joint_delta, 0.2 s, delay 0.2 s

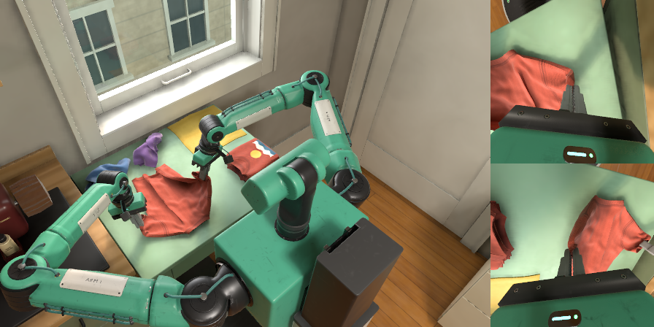R joints 102 35 -102 113 98 -69 60, 522 -67 866, 5 22 -97, -29 94 19, 4. L joints 98 46 -106 106 -75 78 -153, 534 200 807, -17 -12 -98, 47 86 -19, 3. Torso joints 490. Base. Camera -249 412 1912, 51 -44 -74, -65 -76 1

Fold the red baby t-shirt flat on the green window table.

R474550502504508508409499 L514533503568420450548497 B500500500
